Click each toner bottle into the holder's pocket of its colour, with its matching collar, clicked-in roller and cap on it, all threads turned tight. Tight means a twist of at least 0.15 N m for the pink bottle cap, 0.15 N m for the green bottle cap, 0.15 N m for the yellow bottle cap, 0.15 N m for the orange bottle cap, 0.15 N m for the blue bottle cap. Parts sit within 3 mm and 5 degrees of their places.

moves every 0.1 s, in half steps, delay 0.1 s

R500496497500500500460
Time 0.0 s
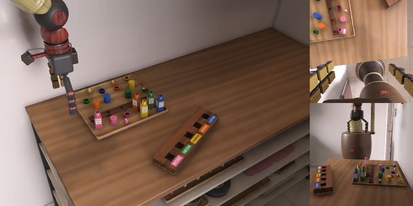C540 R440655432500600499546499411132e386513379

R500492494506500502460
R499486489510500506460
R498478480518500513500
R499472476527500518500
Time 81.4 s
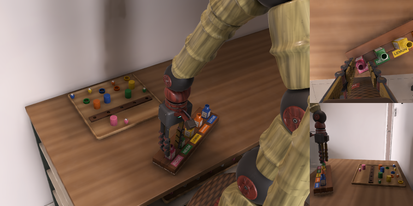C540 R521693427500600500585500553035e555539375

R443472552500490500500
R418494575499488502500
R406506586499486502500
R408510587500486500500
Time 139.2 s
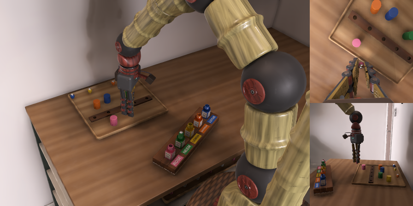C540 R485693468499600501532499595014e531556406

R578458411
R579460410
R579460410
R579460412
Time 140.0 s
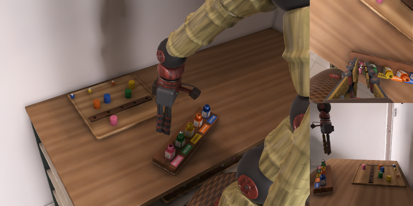C540 R517679431499600501532499595014e559537370

R523530475
R509528492
R504516498
hold
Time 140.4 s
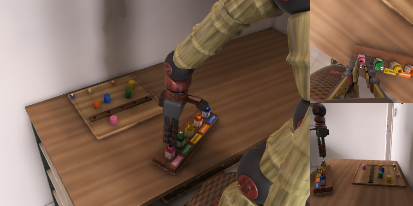C540 R521685426500600500532500595014e560538368

hold
hold
hold
R500502500
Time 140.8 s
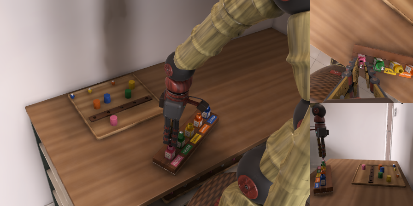C540 R521685426500600500532500595014e560538368

R501508498
R503510500
R503508500
R503508500
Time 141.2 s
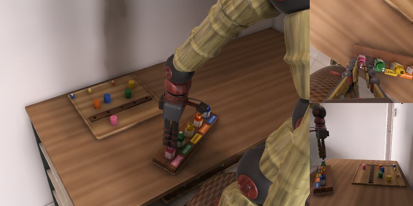C540 R521688426500600500532500595014e559539370

R501508498
R501508498
R503508497
R504510498
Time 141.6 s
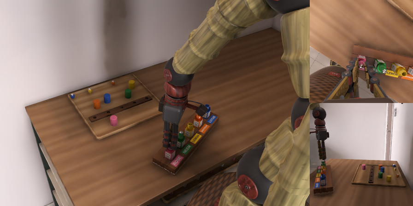C540 R521689426500600501532499595014e558539371

R505514497
R504520495
R504524495
R502496501
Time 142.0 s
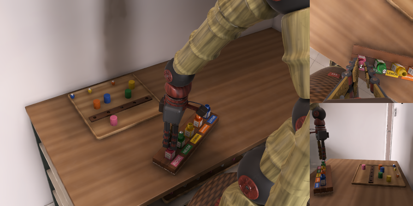C540 R521690426500600501533499595014e558539371

hold
hold
hold
hold
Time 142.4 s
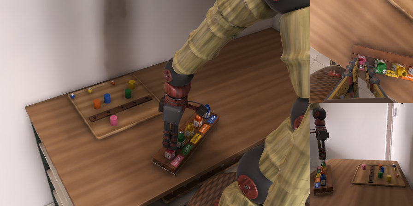C540 R521690426500600500532500595014e558539371

hold
R501492498
hold
R501490498
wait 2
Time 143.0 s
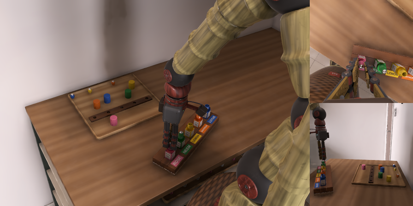C540 R521690426500600501532499595014e558539371

R503494500
R503496500499500502511
R501498498
hold
hold
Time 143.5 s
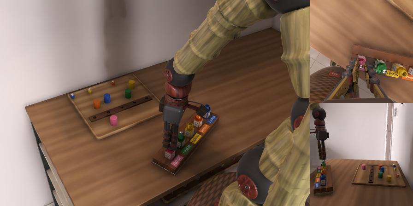C540 R521690426499600500533500595015e558539371

hold
hold
hold
hold
R500470503500502500500
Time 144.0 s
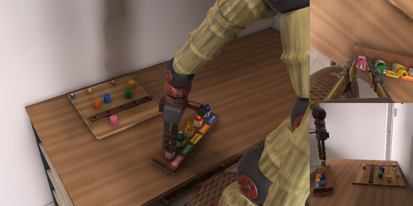C540 R521690426499600500532500595025e558539371

R495446512500504500500
R482450537500510500503
R467474564500514500500
R451496589500516500500
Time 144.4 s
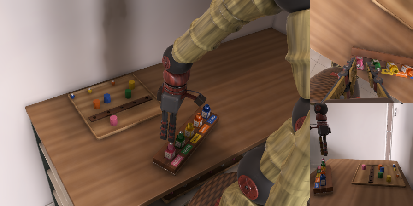C540 R517681433499600500539500592025e558538372

R445508603500516500500
R445514605502516501503
R445514603502516501500
R445514603503516503500
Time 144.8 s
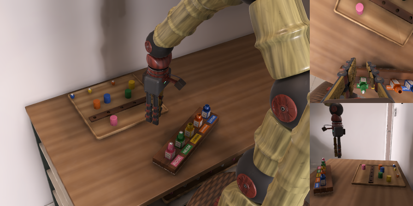C540 R506684453500600499548501588028e549542386

R443516604503516503500
R443518604503518503500
R442518606503518503500
R442518606504516501500
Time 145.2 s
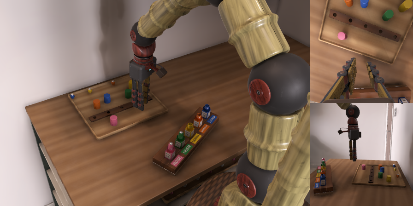C540 R493688476499600500559501581028e539552404

R443518604503516500500
R442516603503516503500
R442516603503516503500
R443516604503516503500
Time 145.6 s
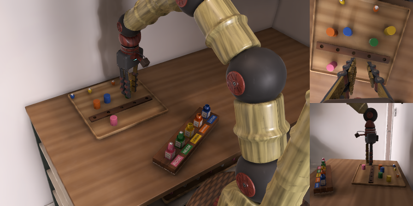C540 R481693499499600500568500573028e529565421

R443516604503516503500
R443516601504516501500
R444516597504516501500
R452518582503516503500
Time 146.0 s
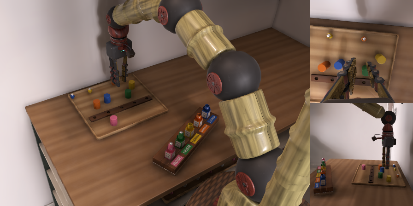C540 R467698524500600501578500563028e519589439

R461518564503516503500
R478520539
R490518518504504501500
R497510503
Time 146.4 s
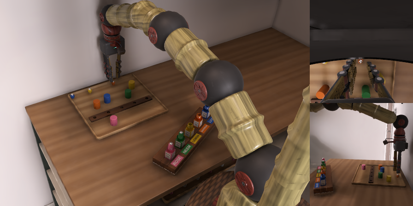C540 R462703534500600501582500557028e515602445

R498500499502500501500
hold
hold
hold
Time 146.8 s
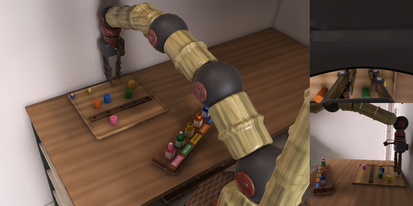C540 R462704534499600502582500557028e515604446

hold
R501494496
R501494493
hold
hold
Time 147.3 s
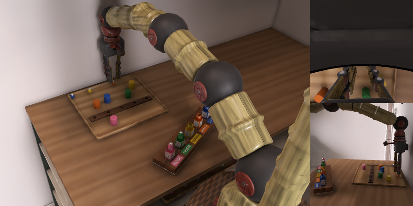C540 R462704534499600502582500557028e515604446

hold
R500504497
R498512496498500499500
R498520496
R498520496
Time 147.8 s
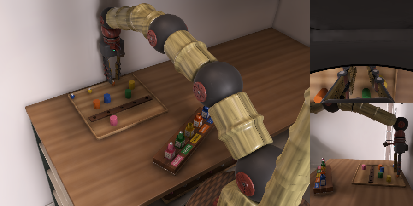C540 R461706534500600501582500557028e514607446

R501512496
R501502496
hold
hold
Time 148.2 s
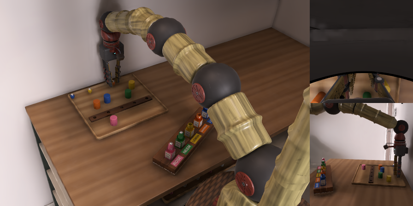C540 R461709534500600501582500557028e514608446

R501496496500500500481
hold
hold
hold
hold
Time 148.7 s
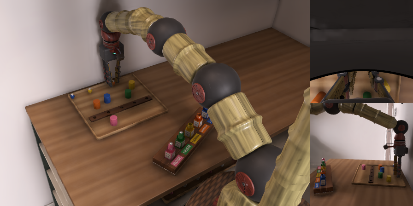C540 R461709534500600501582500557026e514608447

hold
hold
hold
hold
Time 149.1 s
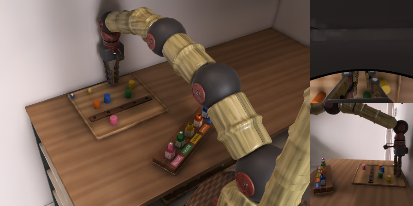C540 R461709534500600501582500557014e514608447

R501496498500500500490
hold
hold
hold
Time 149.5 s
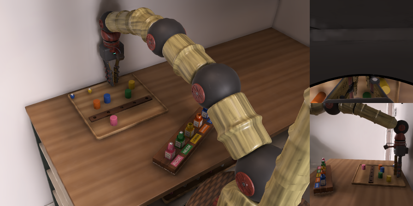C540 R461709534500600501582500557014e514608447

hold
hold
R504464493
R510436488
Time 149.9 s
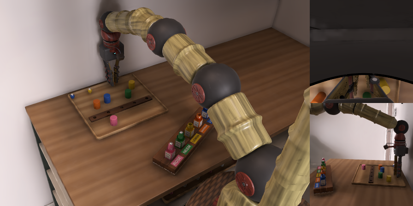C540 R461709534500600501582500557014e514608447

R532424472
R557442451
R579458438
R592470428
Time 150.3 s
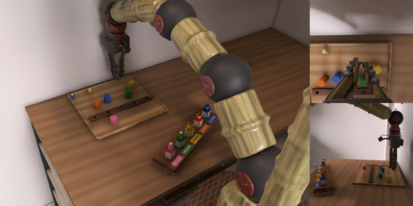C540 R472695525499600502582500557014e522586439

R597478422
R597478422
R596478424
R596478424
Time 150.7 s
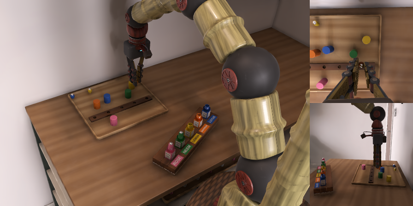C540 R490691511499600502582500557014e531571429

R596478424
R597478422497500497500
R597478422
R596478424
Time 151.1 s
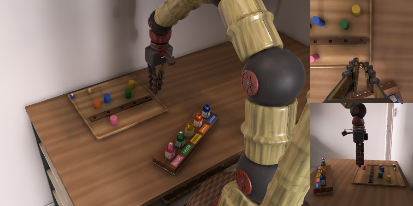C540 R511687495499600501582500557014e543557417

R596478424
R596478424
R595480425
R591482430
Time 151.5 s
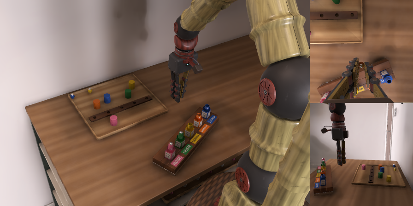C540 R534683477499600501582500557014e556546399

R580490439
R564500449498500496500
R540510468
R521518484
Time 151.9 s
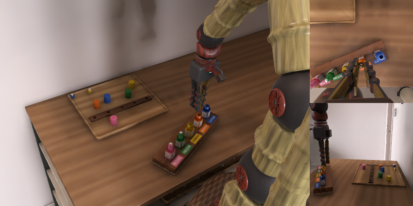C540 R547683466500600501582500557014e561542391

R510512495
hold
hold
R501496496
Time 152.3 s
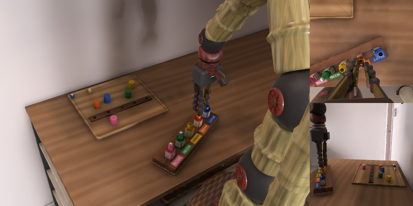C540 R549685466501600500582499557014e562543392

hold
R500502497
R497506497
R497508497
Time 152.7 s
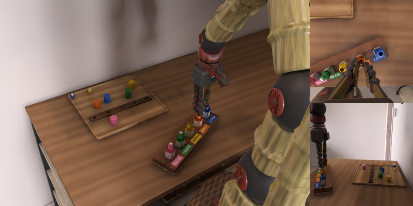C540 R548686465501600500582499557014e562543392

R500508497
R501508498
R503508497
R501508496
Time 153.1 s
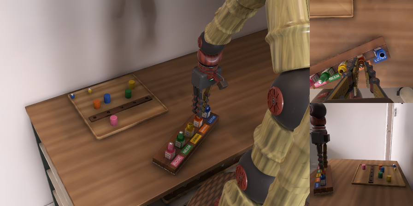C540 R548688466501600500582499557014e562544393

R500508494
R500508494
R502512494
R501518493
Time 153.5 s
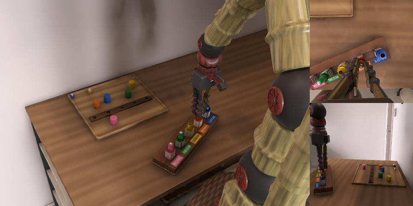C540 R548689466500600501582499557014e561544394

R501522493
R502526491
R501498498500500500500
hold
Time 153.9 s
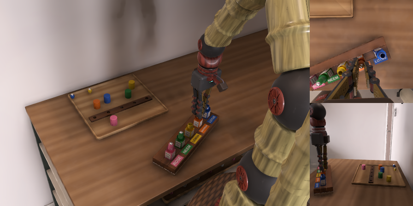C540 R548690466500600502582499557014e561545394

hold
hold
hold
hold
R501494496497500500500
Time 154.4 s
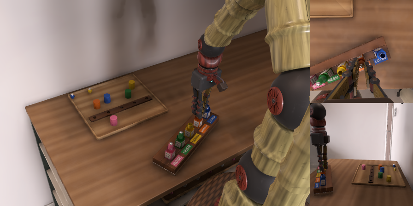C540 R548690466500600501582499557014e561545394

hold
R501492496
hold
hold
R501494496
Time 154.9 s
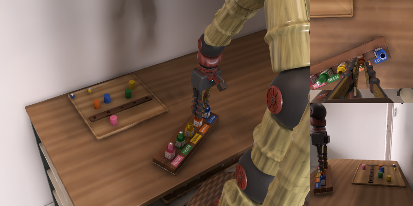C540 R548690466500600500582499557014e561544394

R501496496500500500511
hold
hold
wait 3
R500498497
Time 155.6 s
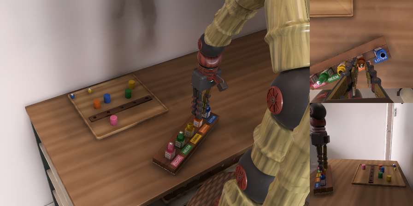C540 R548690465500600500582500557022e562544394

hold
hold
hold
R497468500
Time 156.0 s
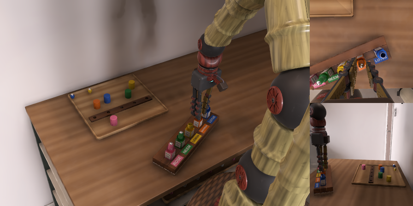C540 R548690465500600500582500557025e561545394

R489444504500500500503
R463448516
R434472528
R409494543
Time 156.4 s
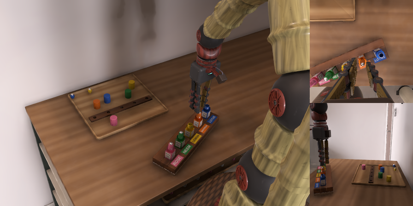C540 R545682467500600500582499557025e561542391

R395504550
R392512550500500503500
R393514549
R395516550
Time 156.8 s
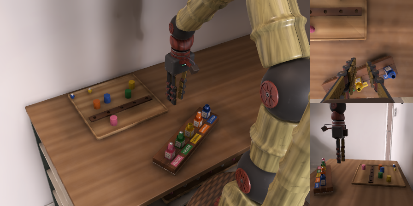C540 R521683479501600500582499557028e549549404

R393518549
R392520550503502503500
R392518550
R392516550
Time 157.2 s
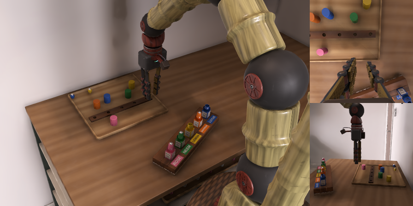C540 R500687489501600500582499557028e539556413

R392518550
R394518551
R394518551
R394518551502500504500
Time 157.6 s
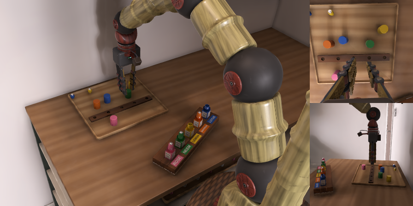C540 R477692500501600500583499556028e526569423

R392518550
R395516550
R399516548503500503500
R415518541
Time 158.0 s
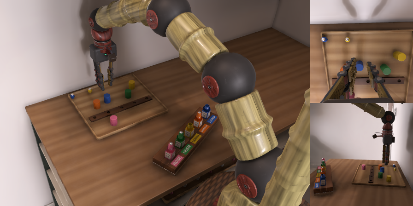C540 R454696511500600500583500556028e512586432

R433520533
R459522520
R482522509
R496512502503498503500
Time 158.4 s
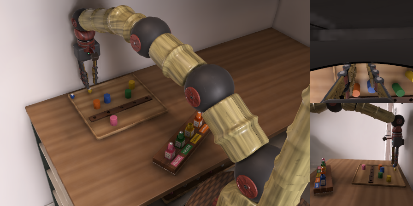C540 R438702519500600501583500556028e503606438

hold
hold
hold
hold
